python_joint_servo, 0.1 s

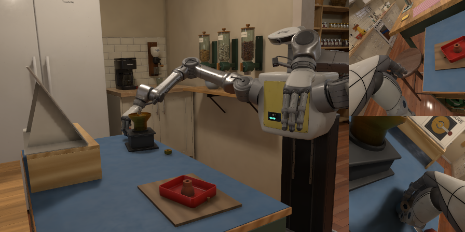R joints 53 109 -73 112 84 -31 26, 545 -598 23, -1 0 -100, 100 1 -1, 16, tips 16 34 134, 26 68 136, 7 65 135, -11 44 65. L joints 81 78 -53 135 75 -100 92, 560 271 212, 0 0 -100, -94 -35 0, 104, tips 9 10 133, 25 -112 135, 7 -113 135, -11 -113 131. Torso joints 537. Base. Camera 1326 688 390, -63 -76 -18, -77 64 -4
right.servo_j([0.928, 1.894, -1.273, 1.947, 1.458, -0.543, 0.461])
right.gripper.move(0.016)
right.move_thumb(0.016, 0.034, 0.134)
right.move_index(0.026, 0.068, 0.136)
right.move_middle(0.007, 0.065, 0.135)
right.move_ring(-0.011, 0.044, 0.065)
left.servo_j([1.422, 1.365, -0.926, 2.351, 1.316, -1.747, 1.610])
left.gripper.move(0.104)
left.move_thumb(0.009, 0.010, 0.133)
left.move_index(0.025, -0.112, 0.135)
left.move_middle(0.007, -0.113, 0.135)
left.move_ring(-0.011, -0.113, 0.131)
torso.move(0.537)
base.move(0.000, 0.000, 0.000)

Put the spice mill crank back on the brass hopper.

right.servo_j([0.949, 1.908, -1.250, 1.949, 1.500, -0.581, 0.433])
right.gripper.move(0.001)
right.move_thumb(0.017, 0.055, 0.127)
right.move_index(0.024, 0.055, 0.132)
right.move_middle(0.006, 0.057, 0.132)
right.move_ring(-0.011, 0.045, 0.062)
